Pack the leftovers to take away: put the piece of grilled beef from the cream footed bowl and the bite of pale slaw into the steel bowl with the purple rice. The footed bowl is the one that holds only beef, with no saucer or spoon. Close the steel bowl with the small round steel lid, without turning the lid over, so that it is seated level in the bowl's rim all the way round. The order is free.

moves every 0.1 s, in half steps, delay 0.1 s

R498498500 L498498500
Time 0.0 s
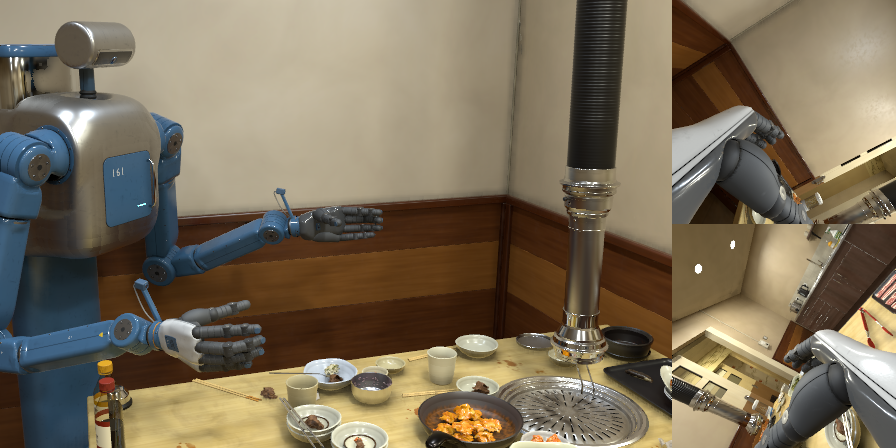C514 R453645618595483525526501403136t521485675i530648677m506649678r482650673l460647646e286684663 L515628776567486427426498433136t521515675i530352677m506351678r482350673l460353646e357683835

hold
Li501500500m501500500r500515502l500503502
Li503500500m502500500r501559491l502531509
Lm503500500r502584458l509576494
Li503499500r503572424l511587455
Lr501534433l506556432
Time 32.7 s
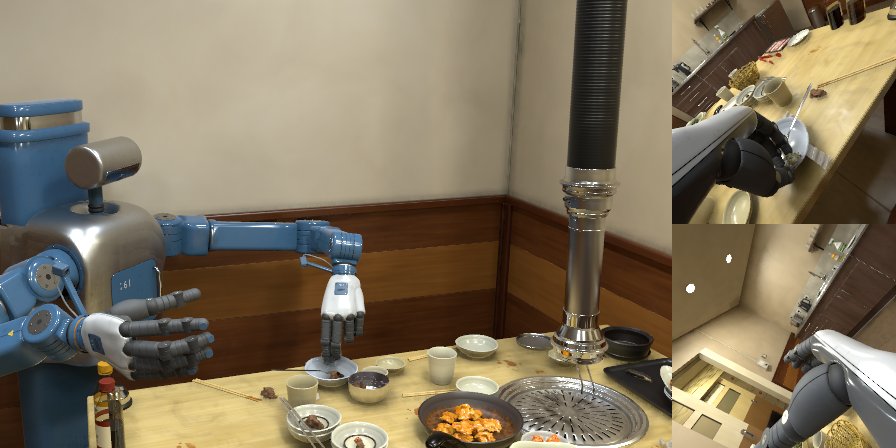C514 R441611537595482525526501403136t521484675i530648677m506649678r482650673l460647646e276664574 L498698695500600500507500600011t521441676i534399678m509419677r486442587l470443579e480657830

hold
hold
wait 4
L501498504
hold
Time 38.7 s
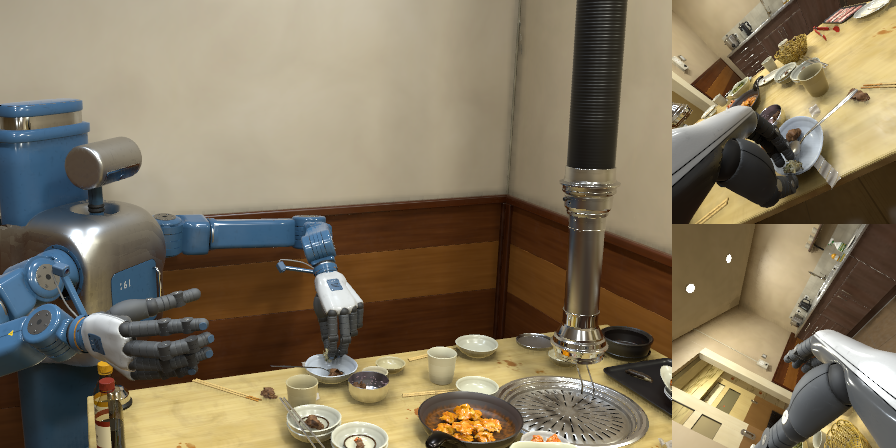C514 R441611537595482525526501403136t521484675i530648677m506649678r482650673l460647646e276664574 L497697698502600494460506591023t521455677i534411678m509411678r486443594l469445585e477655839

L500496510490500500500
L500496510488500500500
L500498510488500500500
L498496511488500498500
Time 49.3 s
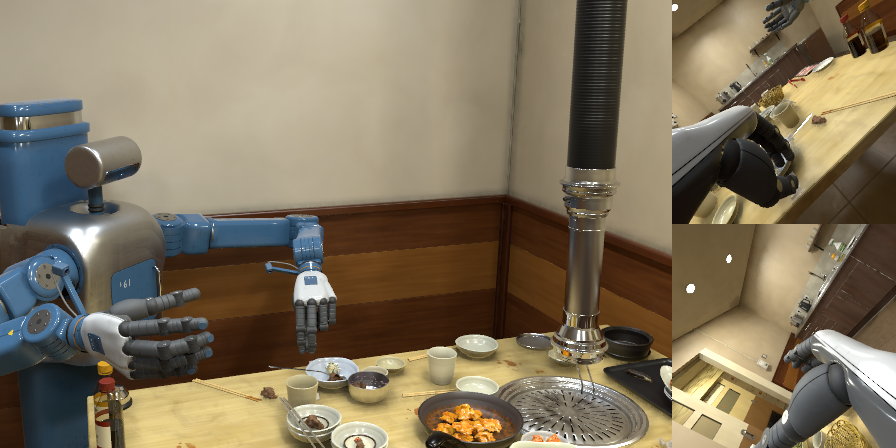C514 R441611537595482525526501403136t521484675i530648677m506649678r482650673l460647646e276664574 L481693697503596473493528596023t521456677i534412678m509411678r486443594l469445585e470659853

L569480463527518504500
L561484466522516500500
L545488477518512499500
L530490485512506498500
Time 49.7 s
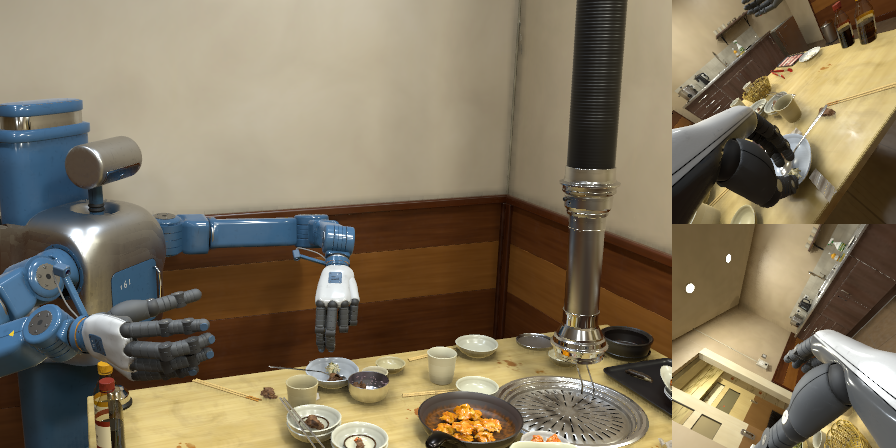C514 R442612537595482525526501403136t521484675i530648677m506649678r482650673l460647646e276664574 L495690690498600491505509599023t521456677i533411678m509411678r486443594l469445585e479653833

L515494494506502497500
hold
R499498504
hold
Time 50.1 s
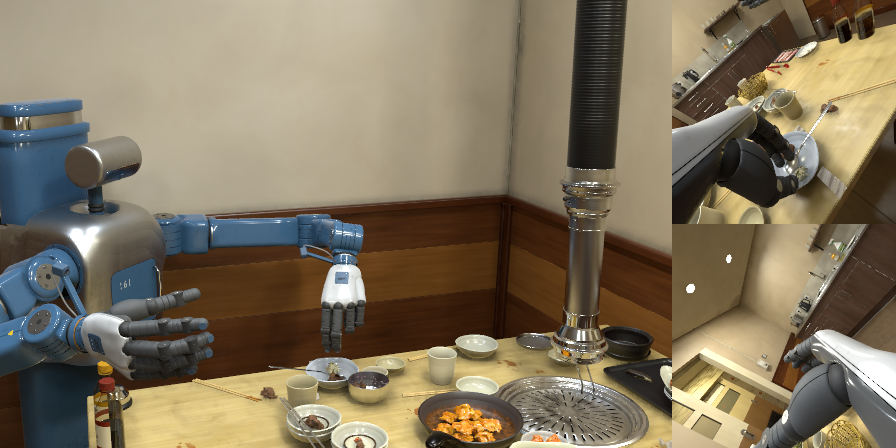C514 R441611537595482525526501403136t521484675i530648677m506649678r482650673l460647646e276664574 L497689688499600495507505600023t521456677i534411678m509411678r486443594l469445585e481651826

hold
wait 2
L501498504
hold
R496496503
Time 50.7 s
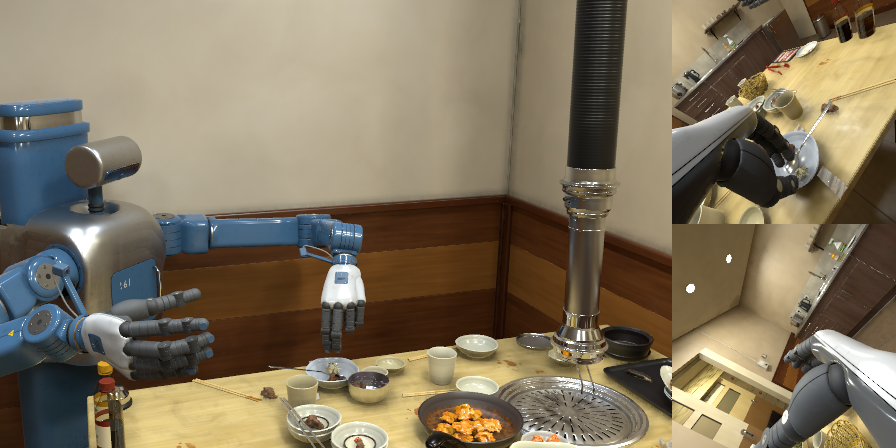C514 R441612537595482525526501403136t521484675i530648677m506649678r482650673l460647646e276664574 L498689689499600495507505600023t521456677i534411678m509411678r486443594l469445585e481651827

L500498502
hold
Lt500502500i500497501m500501499
Lt500514503i499482504m499511492
R497498505 Lt500534503i498466503m498526466
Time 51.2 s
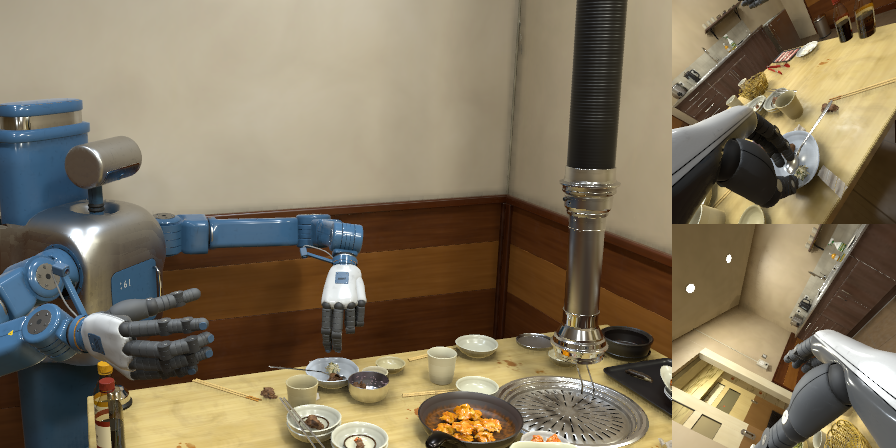C514 R441611537595482525526501403136t521484675i530648677m506649678r482650673l460647646e276664574 L498689689499600495507505600023t521456677i534411678m509411678r486443594l469445585e481651827

Lt500550499i490450498m499527443
Lt501542497i491460495m500512445
Lt500528495i492475495m502503467
Lt500513497i496491497m501501487
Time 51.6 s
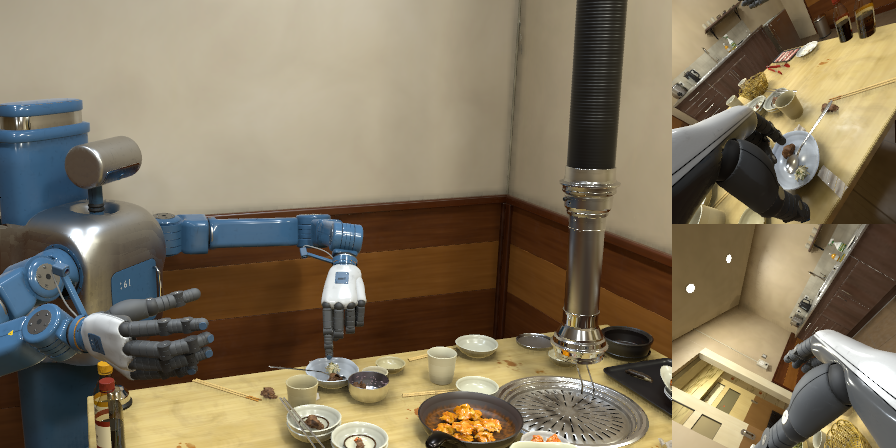C514 R441611537595482525526501403136t521484675i530648677m506649678r482650673l460647646e276664574 L498689689499600495507505600082t521503678i526361679m508440622r486443594l469445585e481651827

Lm501500492
hold
Lm500498497
Lt500498501i499509502
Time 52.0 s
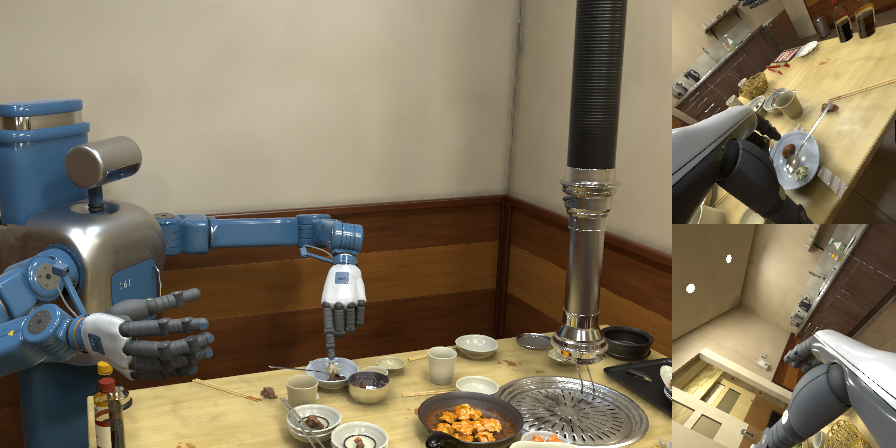C514 R441611537595482525526501403136t521484675i530648677m506649678r482650673l460647646e276664574 L498689689499600495507505600099t521516675i522352676m509439606r486443594l469445585e481651827

Lt500494502i500512502
Lt500491501i500514501
Lt500489501i500511500
Lt500490500i500510500
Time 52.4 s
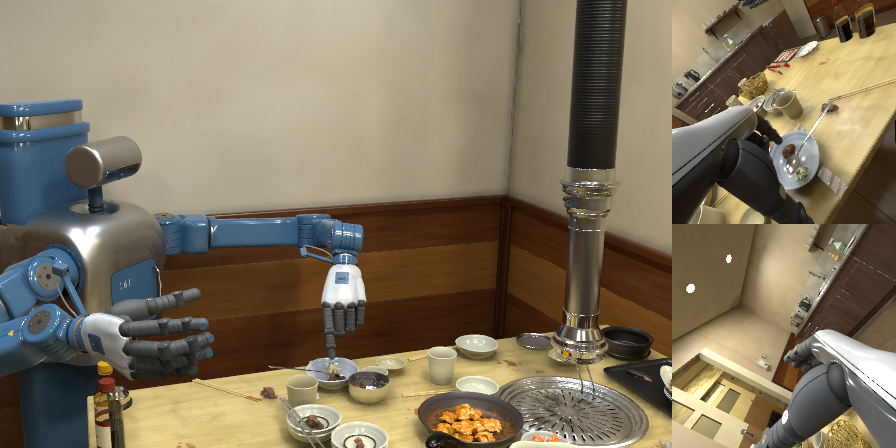C514 R441611537595482525526501403136t521484675i530648677m506649678r482650673l460647646e276664574 L498689689499600495507505600088t521510677i521364678m509438606r486443594l469445585e481651827

Lt500490500i500510500
Lt500490500i500511500
Lt500489500i500511500
Lt500489500i500511500
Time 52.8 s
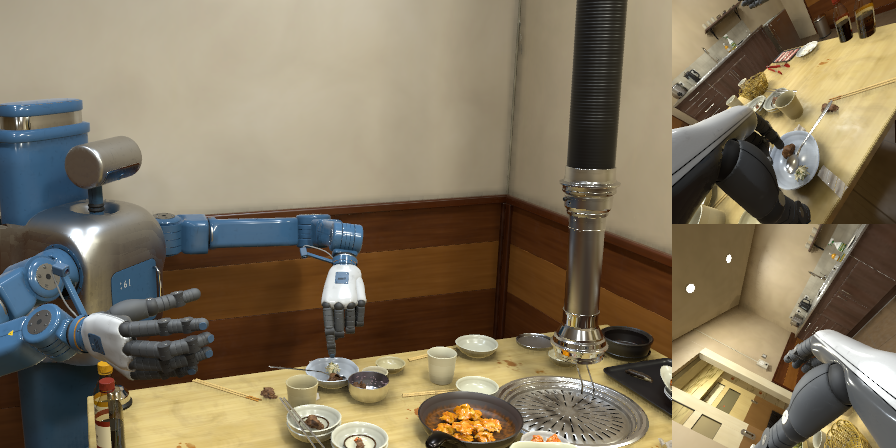C514 R441611537595482525526501403136t521484675i530648677m506649678r482650673l460647646e276664574 L498689689499600495507505600068t521497677i521378678m509438606r486443594l469445585e481651827

Lt500490500i500511500
Lt500490500i500511500
Lt500490500i500511500
Lt500490500i500505500
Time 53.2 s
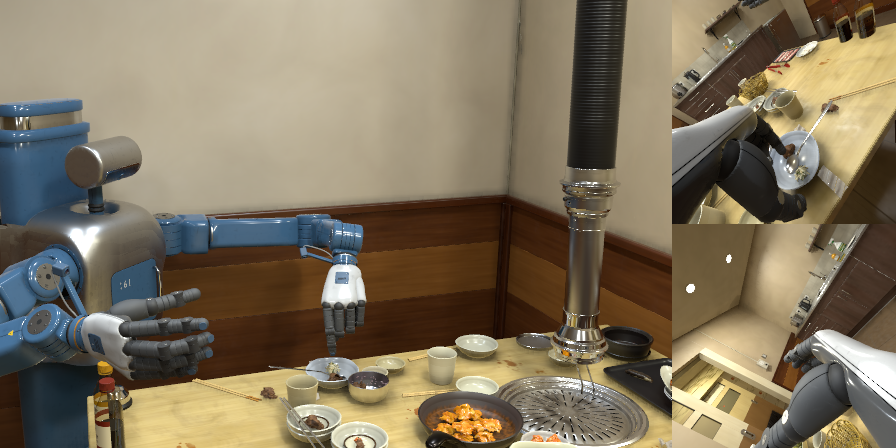C514 R441611537595482525526501403136t521484675i530648677m506649678r482650673l460647646e276664574 L498689689499600495507505600048t521484677i521391678m509438606r486443594l469445585e481651827

Lt500490500i500505500
Lt500490500
Lt500499500i500504500l501500499
Lt500495499i500509499m500500497r500500497l501499497
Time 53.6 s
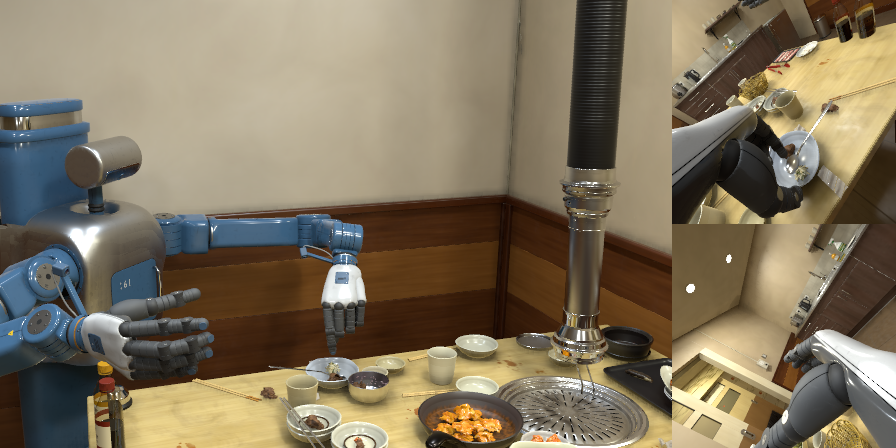C514 R441611537595482525526501403136t521484675i530648677m506649678r482650673l460647646e276664574 L498689689499600495507505600032t521472677i522398678m509438605r486443594l469445585e481651827

Lt500498500i500501500m499500500r499500500l501500500
Lt500496499i500502499m500500501r500500501
Lt500498500i499496500
Li499498500
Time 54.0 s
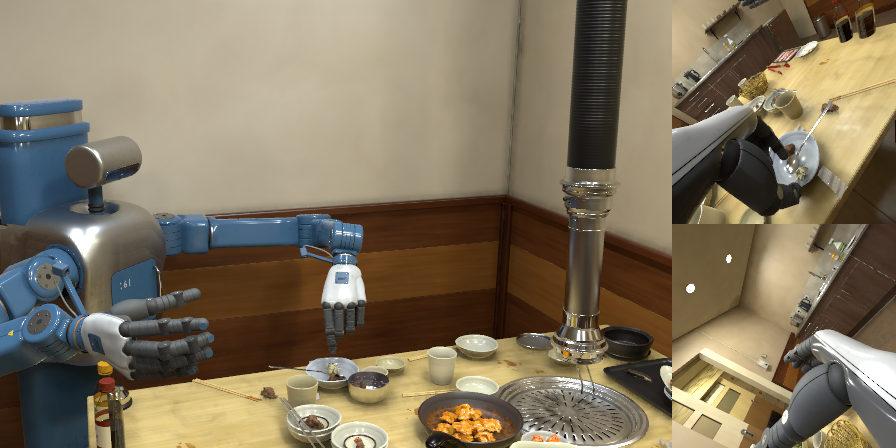C514 R441611537595482525526501403136t521484675i530648677m506649678r482650673l460647646e276664574 L498689689499600495507505600026t521468676i522402677m509438605r486443594l470445585e481651827

Lt500498500i500501500m500500499r500500499
Lt500495499i500506499m500500497r500499497l500499497
Lt500499500i500501500m500500499r500500499l500499500
Lt500501501i500498501m500500501r500500501l500500501
hold
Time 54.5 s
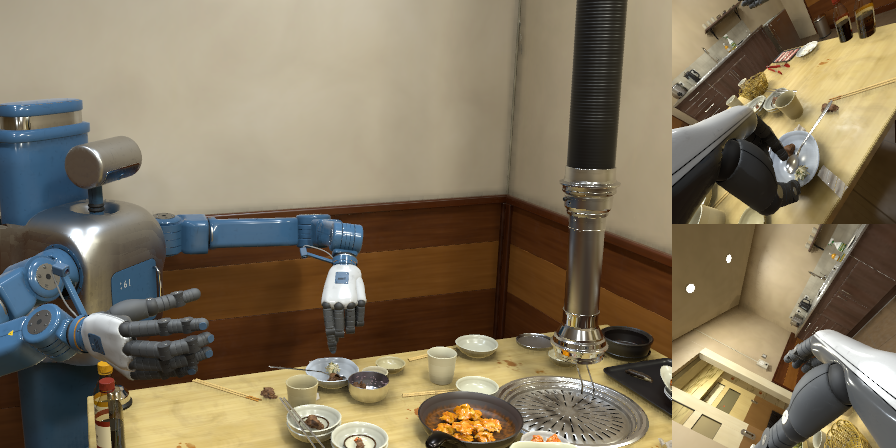C514 R441611537595482525526501403136t521484675i530648677m506649678r482650673l460647646e276664574 L498689689499600495507505600021t522464676i522404677m509438603r486443592l470444583e481651827

Lt500501500
L498504502
L498522500500496500500i499500500e500504500
L498538500500490500500
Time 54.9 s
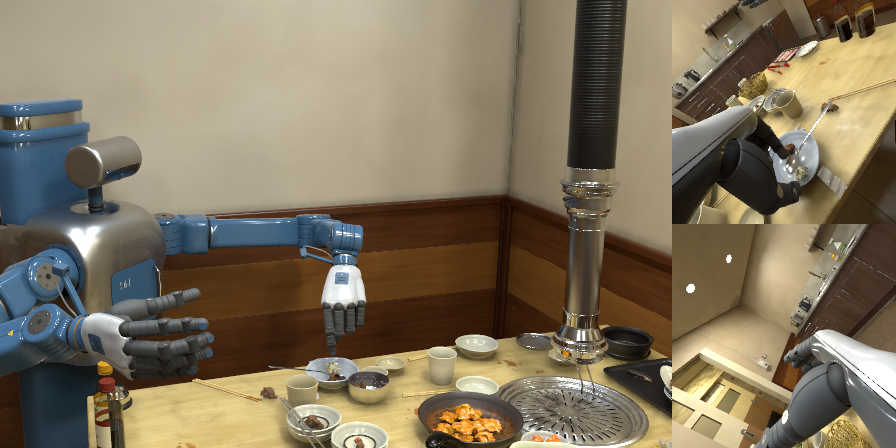C514 R441611537595482525526501403136t521484675i530648677m506649678r482650673l460647646e276664574 L498690688499600495507505600025t522466676i522401678m509438605r486443594l470445585e481651827

L498542500500490500500
L498540502498492500500
L498534502
L498528502
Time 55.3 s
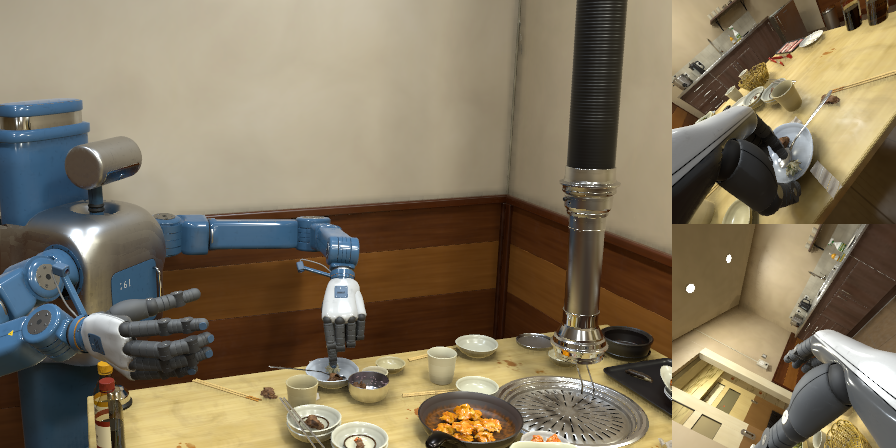C514 R441611537595482525526501403136t521484675i530648677m506649678r482650673l460647646e276664574 L498699688499600495500505600025t522466676i521401678m509438605r486443594l470445585e480654828

L499518504
L499506508
L500498512
L498496514
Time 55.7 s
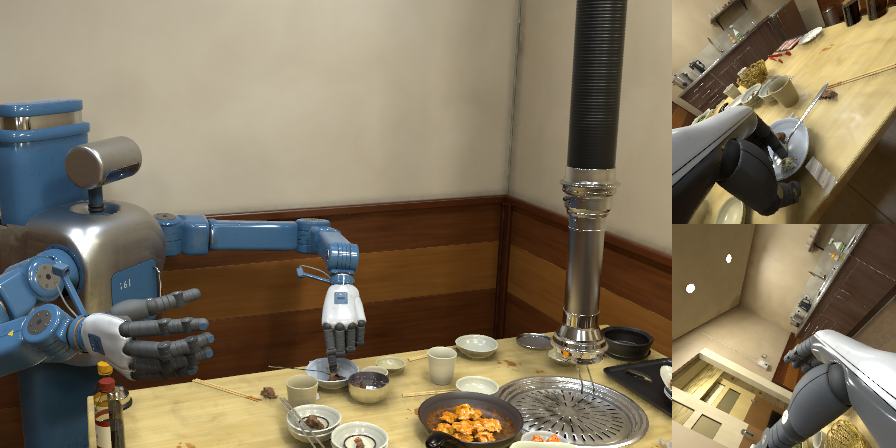C514 R441611537595482525526501403136t521484675i530648677m506649678r482650673l460647646e276664574 L497703689499600495500505600026t522466676i521400678m509438605r486443594l470445585e480656829

L499494516
L500494514
L499496508i500501499
hold
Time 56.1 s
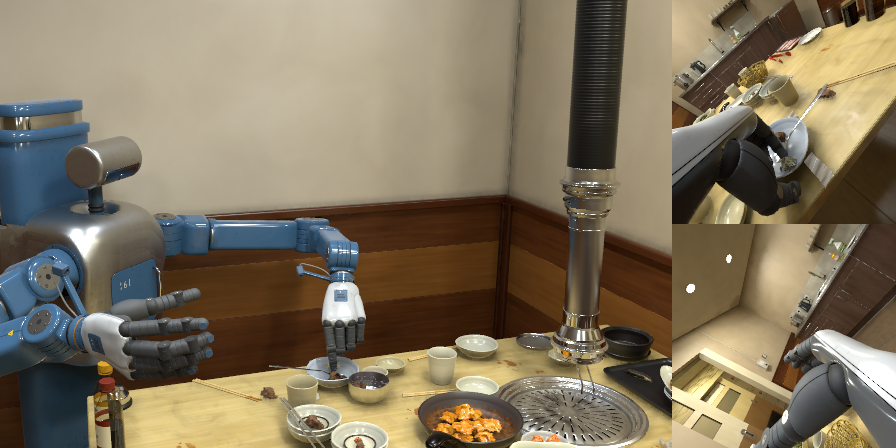C514 R441611537595482525526501403136t521484675i530648677m506649678r482650673l460647646e276664574 L498702692499600494500506600026t522466676i521400678m509438605r486443594l470445585e479656832

hold
hold
hold
L499496506502500500500
L498492511
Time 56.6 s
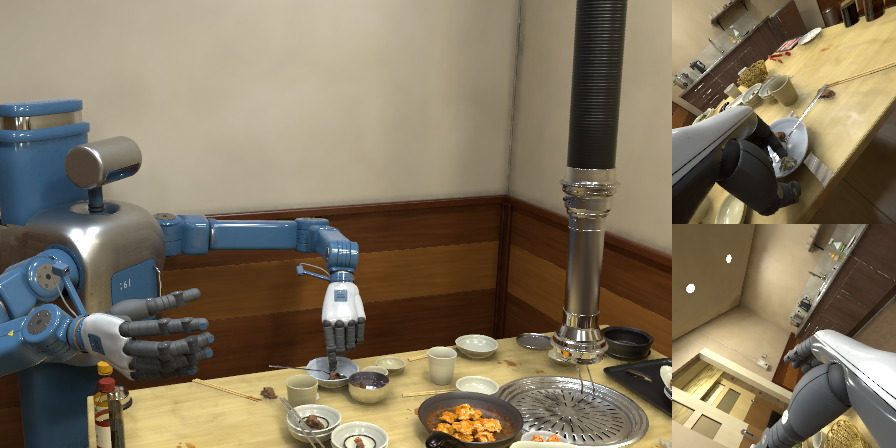C514 R441611537595482525526501403136t521484675i530648677m506649678r482650673l460647646e276664574 L497702692499600495500505600025t522466676i521401678m509438605r486443594l470445585e479656832

L498490511502500500500
L498490511502500500500
L500492510502500500500i500500501
L500492510502500500500
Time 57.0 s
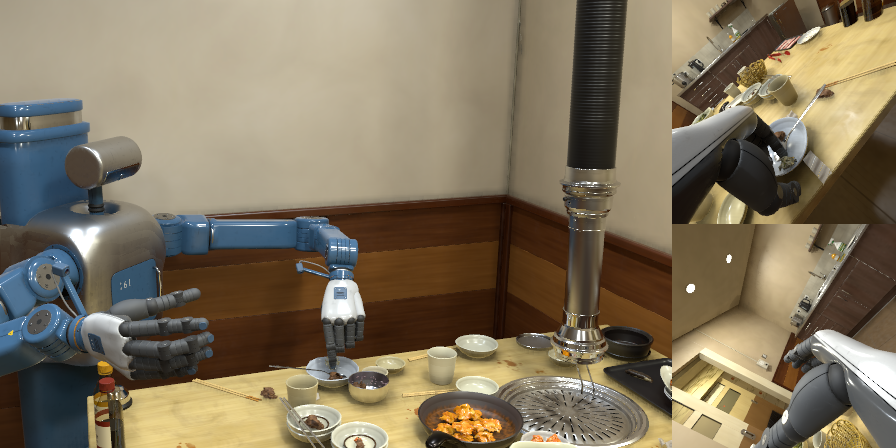C514 R441611537595482525526501403136t521484675i530648677m506649678r482650673l460647646e276664574 L497701693500600496500504600026t522466676i521400678m509438605r486443594l470445585e479655833

L497490509502500500500
L497490509504500499500
hold
Li500502499
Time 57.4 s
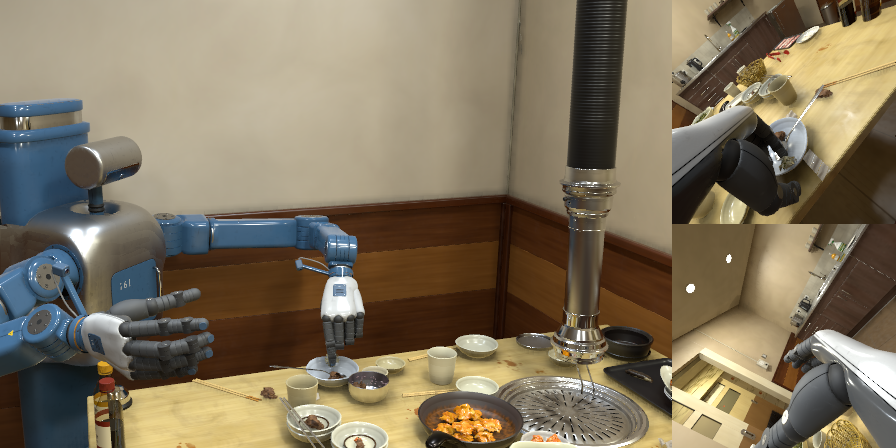C514 R441611537595482525526501403136t521484675i530648677m506649678r482650673l460647646e276664574 L497699695500600498500502600026t522466676i521399679m509438605r486443594l470445585e479654833

hold
Li500502499
hold
hold
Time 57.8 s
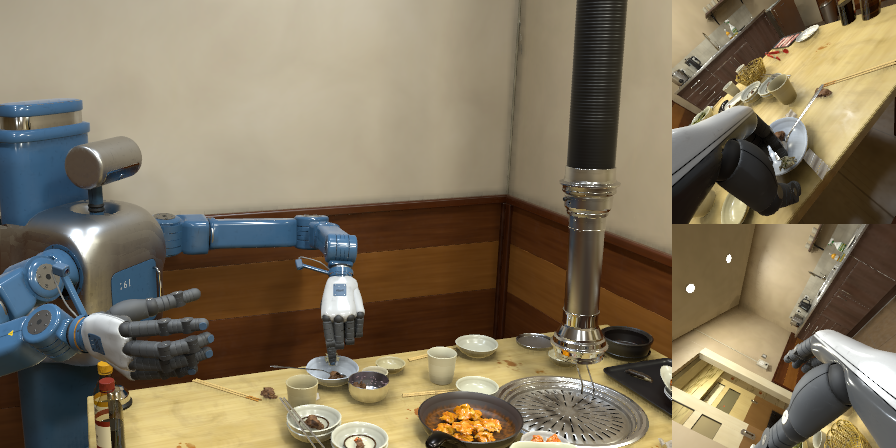C514 R441611537595482525526501403136t521484675i530648677m506649678r482650673l460647646e276664574 L497699695500600499500501600025t522466676i522401678m509438605r486443594l470445585e479653833

L498496502502500502500i499501500
L498494502509500503500
L500492500516500501500e512474462
L500490498523500502500
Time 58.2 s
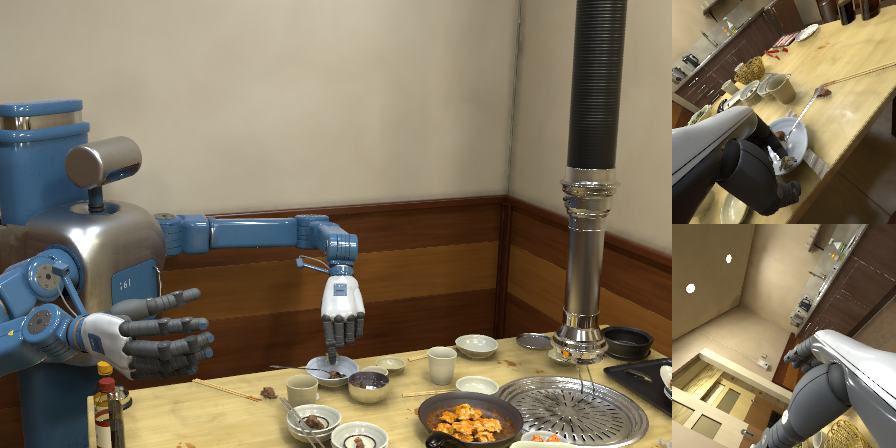C514 R441611537595482525526501403136t521484675i530648677m506649678r482650673l460647646e276664574 L497699695499600501500499600025t522466676i521401678m509438605r486443594l470445585e480653831

L500490498527500504500
L497490496529500504500
L497490496531500503500
L499490496529500502500i501500500
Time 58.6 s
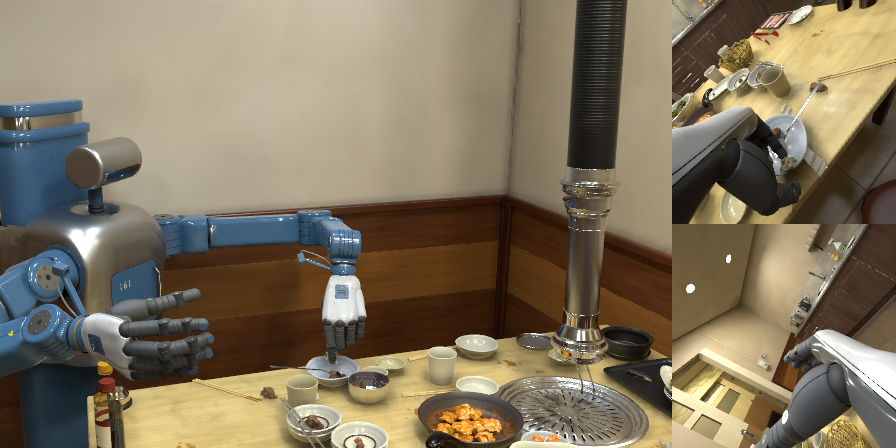C514 R441612537595482525526501403136t521484675i530648677m506649678r482650673l460647646e276664574 L497697696496598520500480598025t522466676i521401678m509438605r486443594l470445585e482646820

L500492498522502500500
L498494500514502502500
L499494504504498499500
L497498507491496495500i499500500
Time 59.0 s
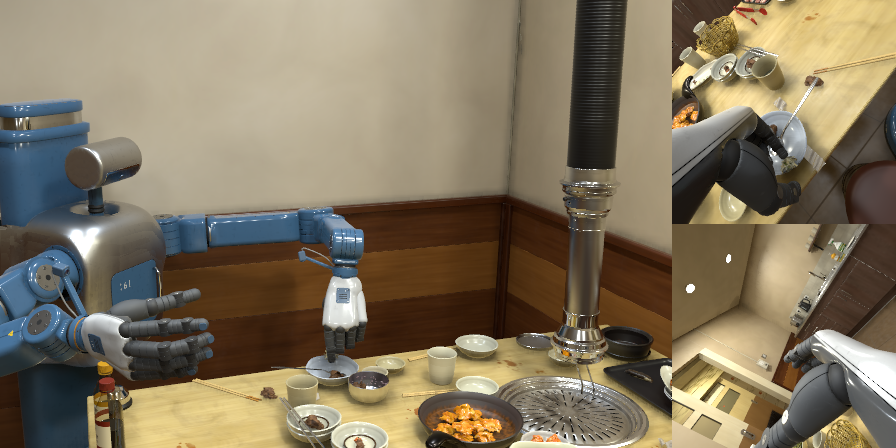C514 R441612537595482525526501403136t521484675i530648677m506649678r482650673l460647646e276664574 L497696696495593536501464593026t522466676i522400678m509438605r486443594l470445585e484641809

L498500511481494493500
L496502513473492494500
L496502515469490495500
L496504515469490495500e485526573
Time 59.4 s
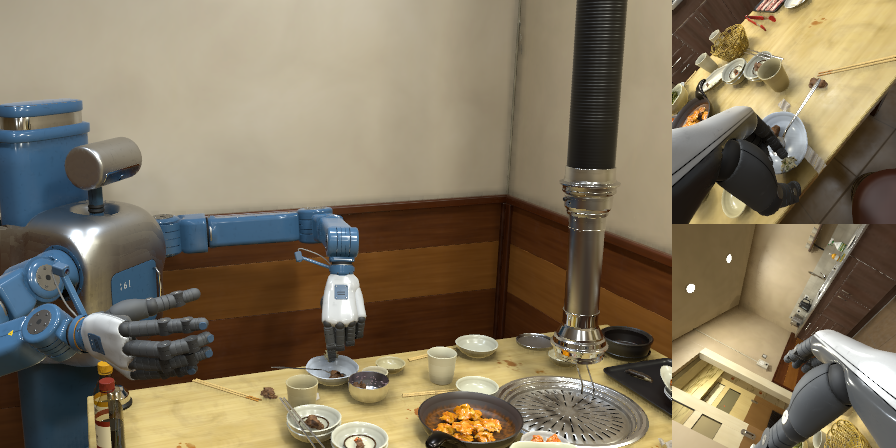C514 R441611537595482525526501403136t521484675i530648677m506649678r482650673l460647646e276664574 L496696696497597525496475597026t522466676i521400678m509438605r486443594l470445585e483644818

L496504513469490495500
L496504511471490496500
L496504511475492498500
L497502509480494499500
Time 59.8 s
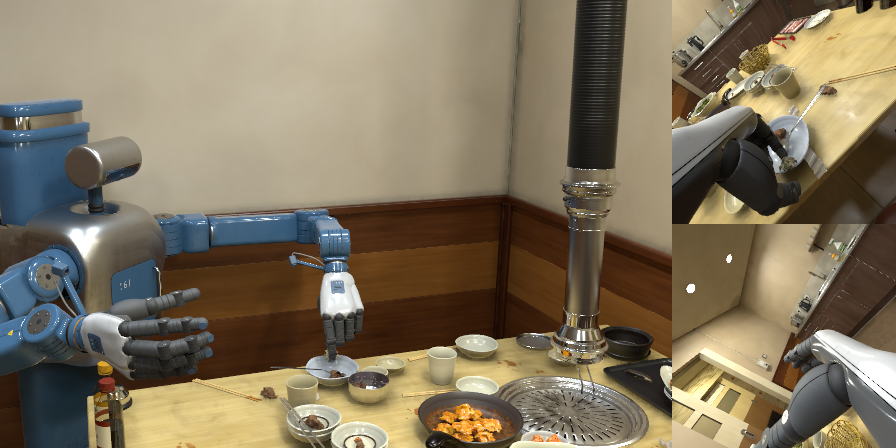C514 R441611537595482525526501403136t521484675i530648677m506649678r482650673l460647646e276664574 L496697697500600503488497599026t522466676i521400678m509438605r486443594l470445585e479649834

L499500506486494498500
L499500504
hold
hold
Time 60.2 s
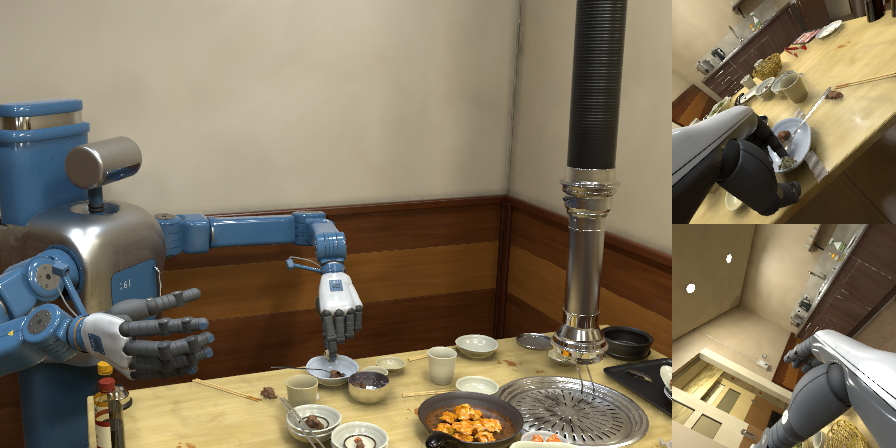C514 R441611537595482525526501403136t521484675i530648677m506649678r482650673l460647646e276664574 L496698698501600493484507599026t522466676i521400678m509438605r486443594l470445585e477652840

hold
Lt500501500
Lt500497500i500504500
Lt500496500i500505500
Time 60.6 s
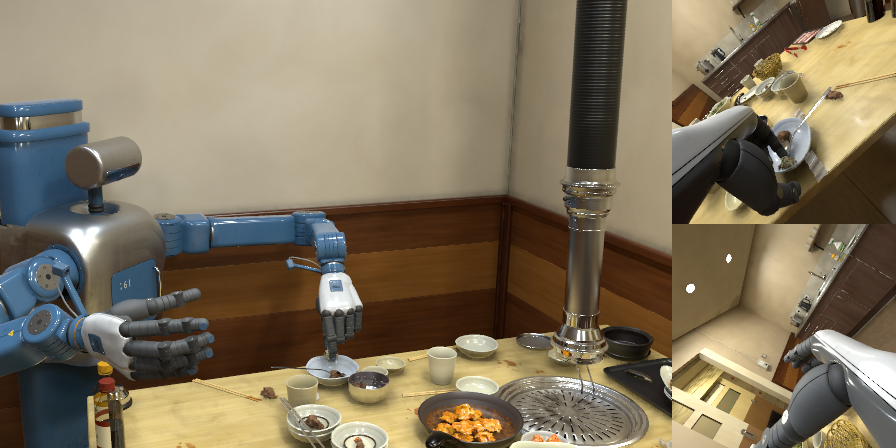C514 R441611537595482525526501403136t521484675i530648677m506649678r482650673l460647646e276664574 L496698698501600493484507599026t522466676i521400678m509438605r486443594l470445585e477652840

L498498502i500501500
Lt500497501i500499500
Lt500497501
L498498502502500500500t500496500
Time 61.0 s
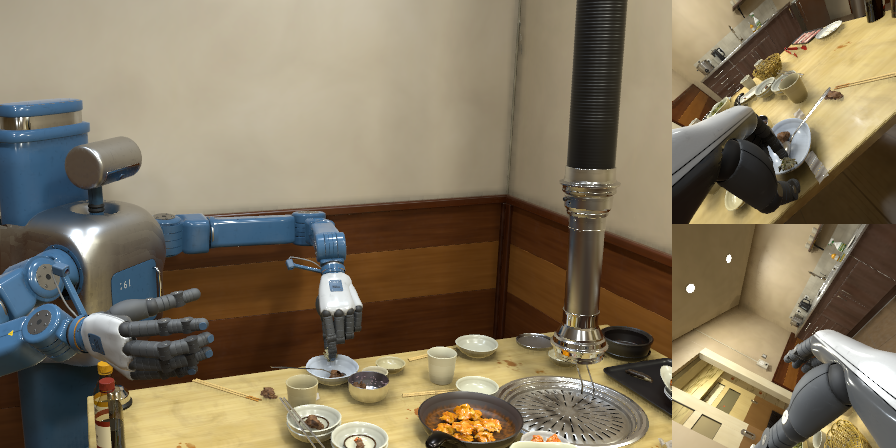C514 R441611537595482525526501403136t521484675i530648677m506649678r482650673l460647646e276664574 L495698698501600493484507599021t522462676i521402678m509438605r486443594l470445585e477652840

Lt500494500
Lt500494500
hold
L500496502t500495500
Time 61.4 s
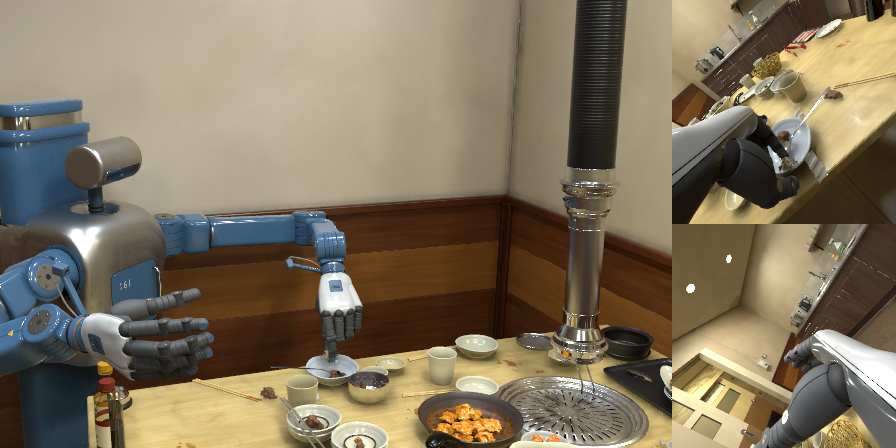C514 R441611537595482525526501403136t521484675i530648677m506649678r482650673l460647646e276664574 L495698698501600494484506599016t522457677i522401678m509438605r486443594l470445585e477652840

Lt500495500
L498496502500500502500t499495500
Lt499495500
Lt500495500
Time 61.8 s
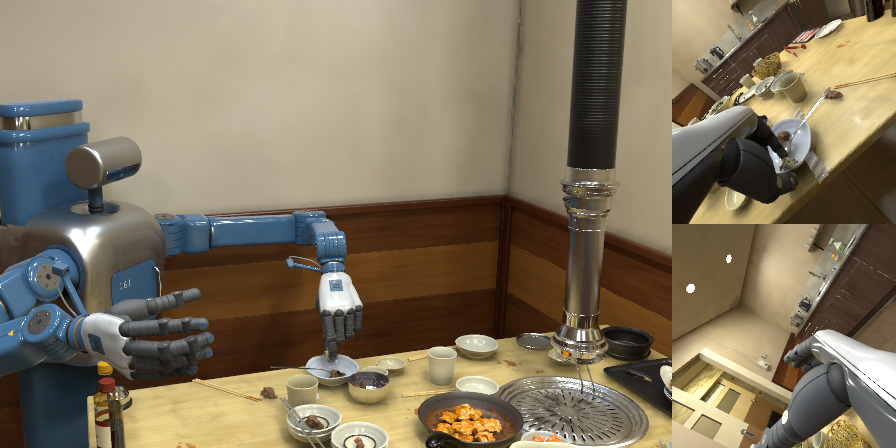C514 R441611537595482525526501403136t521484675i530648677m506649678r482650673l460647646e276664574 L495697698500600494484506599010t522451677i522401678m509438605r486443594l470445585e477652840

Lt500495500
L501498504t500495500
Lt500495500
Lt500499499i500502499
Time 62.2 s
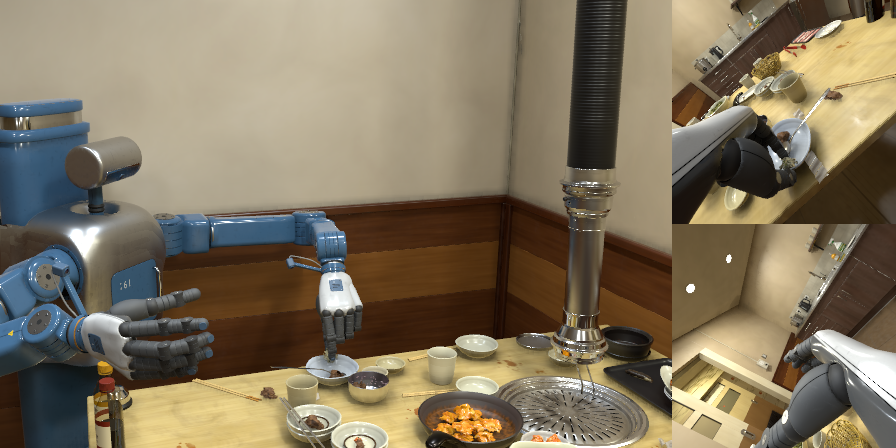C514 R441611537595482525526501403136t521484675i530648677m506649678r482650673l460647646e276664574 L495697698500600494484506599005t522445677i521401678m509438605r486443594l470445585e477652840

L498498502502500500500t500499499i500504499m500500498r500500498l500500498
Lt500499499i500505499m500500497r500500497
Ll501499497
Li500502500m500500498r500499498
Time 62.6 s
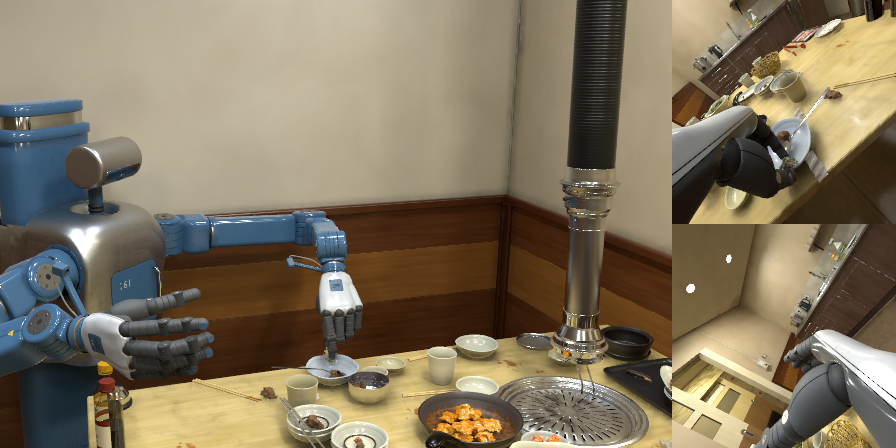C514 R441611537595482525526501403136t521484675i530648677m506649678r482650673l460647646e276664574 L495697698500600495484505599003t522444677i522402678m509438604r486443592l469445584e477651839

Lt500498499
L498496502m500500499l500500499
hold
Li500502500
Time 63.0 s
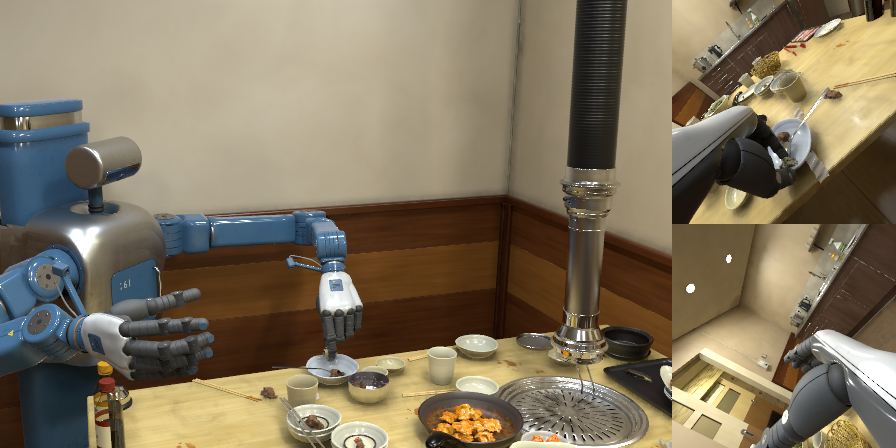C514 R441611537595482525526501403136t521484675i530648677m506649678r482650673l460647646e276664574 L495697698500600495484505599002t522443676i522403678m509438602r486442591l470444582e477651839

Lr500500499
hold
hold
L500496502t500498500i500503500m500500499
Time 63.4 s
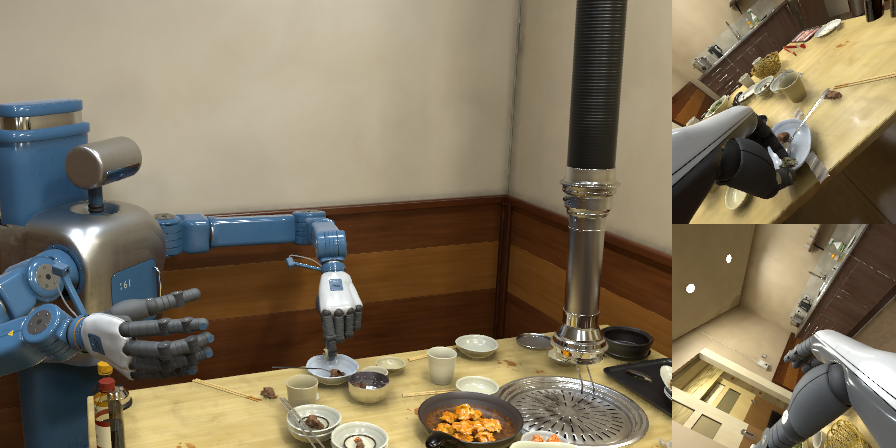C514 R441611537595482525526501403136t521484675i530648677m506649678r482650673l460647646e276664574 L495697698500600495484505599002t522443676i521403678m509438602r486442590l470444581e477651839

L500494502i500503499m500500498r499500499l500500499
L500492500r499500498
L500492498m500500498l501500498
L499492496t500497499
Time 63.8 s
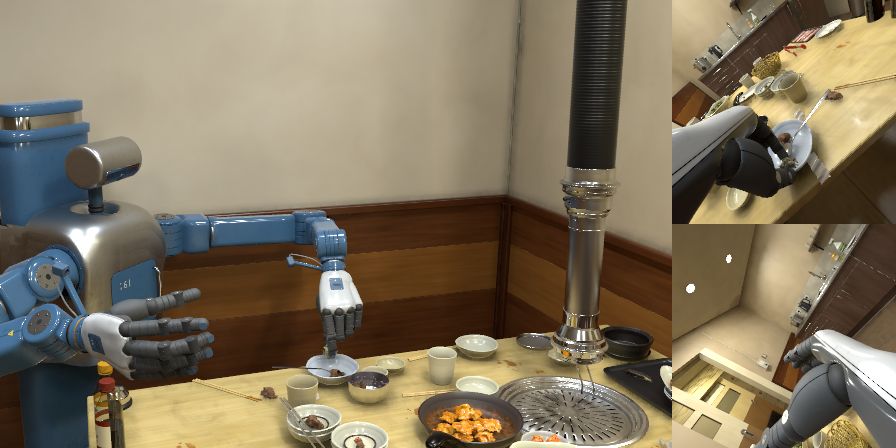C514 R441611537595482525526501403136t521484675i530648677m506649678r482650673l460647646e276664574 L496696698500600495484505599001t522443677i522405678m509438600r486442589l469444580e477651839

L499490494r500499499
L501486492
L500484490t500498500
L501480480t500499500
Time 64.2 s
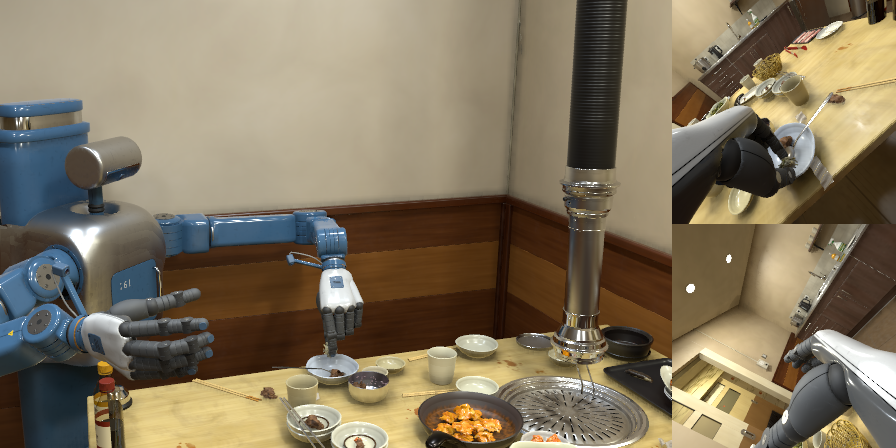C514 R441611537595482525526501403136t521484675i530648677m506649678r482650673l460647646e276664574 L496694696500600495484504599000t522442676i522404678m509438599r486442588l470444579e478650837

L502476471
L504474471
L502480477
L500488488
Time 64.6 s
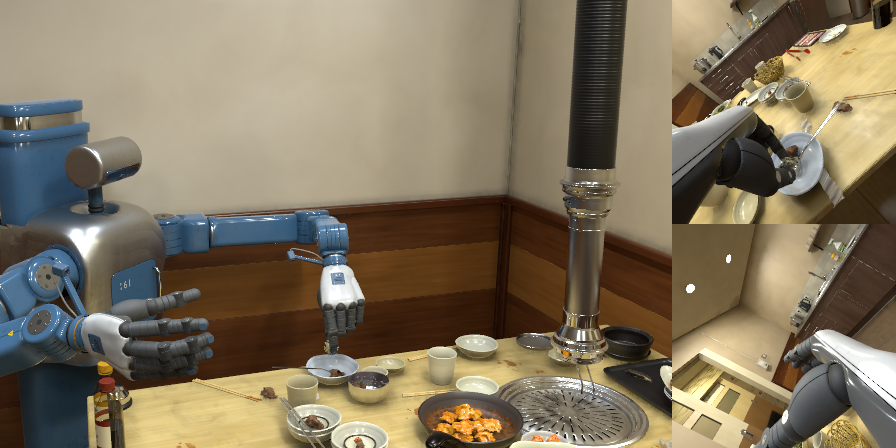C514 R441612537595482525526501403136t521484675i530648677m506649678r482650673l460647646e276664574 L496690690500600496484504599000t521443677i522404678m509438599r486442588l470444579e480649831

hold
hold
hold
L506496487500502500500e505494479
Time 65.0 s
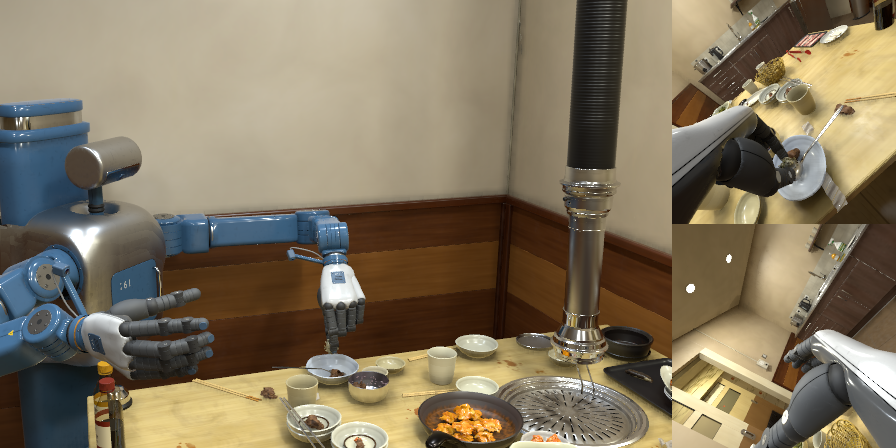C514 R441611537595482525526501403136t521484675i530648677m506649678r482650673l460647646e276664574 L497689689500600496484504599000t521443677i522404678m509438599r486442588l470444579e480648829

L515494469
L524492450500502500500
L533492440500504498500
L539492437
